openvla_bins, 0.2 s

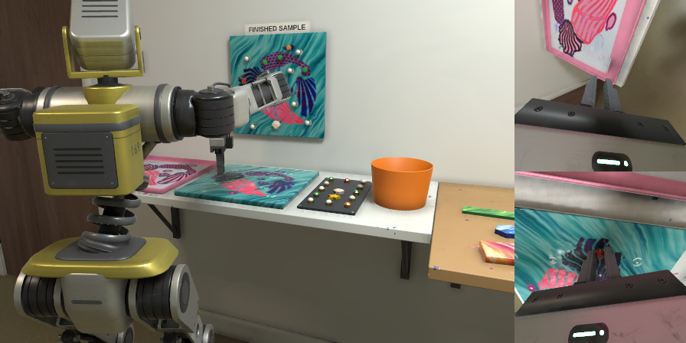R -124 -5 1461, 3 96 27, 7 -27 96, 16. L -563 -74 1393, 26 65 72, -32 76 -57, 14. Base. Camera 416, -2 -96 -27

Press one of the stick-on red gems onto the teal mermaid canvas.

128 134 130 128 128 128 0 128 128 128 128 128 128 33 128 128 128
